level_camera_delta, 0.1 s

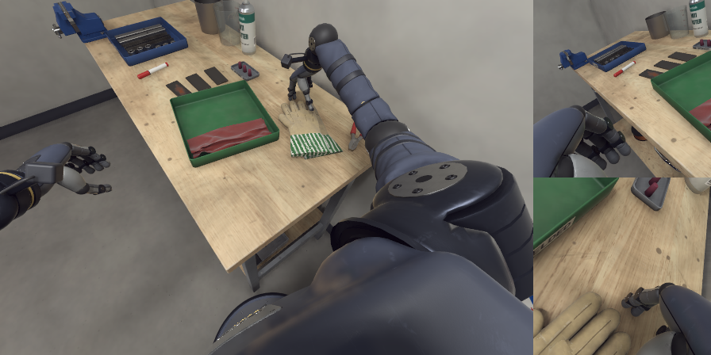R 119 494 655, 17 96 -22, -43 28 86, 96, tips 15 -13 123, 24 107 124, 6 107 125, -10 40 66, -21 39 60. L -326 369 257, 20 92 33, 36 24 -90, 36, tips 15 -21 124, 21 -73 126, 4 -73 125, -13 -73 122, -28 -75 109. Camera 527, 0 82 57, 100 0 0

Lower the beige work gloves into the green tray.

R516500477499495499500t500500500i501497501m500500500r500500499l500500500 L500500500500500500499t500500500i500500500m500499500r500500500
